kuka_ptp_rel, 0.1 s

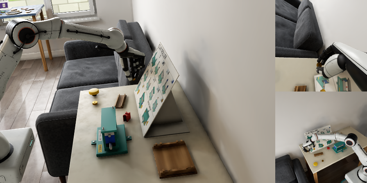R joints -31 35 76 13 40 -52, 677 442 77, 6 -2 -100, 56 83 2, 16, tips 22 49 176, 34 87 178, 9 86 177, -15 60 80, -31 59 73. Torso joints 394. Base. Camera 596 -1030 730, 6 89 -45, 99 -11 -8

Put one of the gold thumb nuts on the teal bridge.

PTP_REL {A1 0.35, A2 -3.80, A3 4.64, A4 -3.21, A5 -2.05, A6 6.52}
GRIP(1.6)
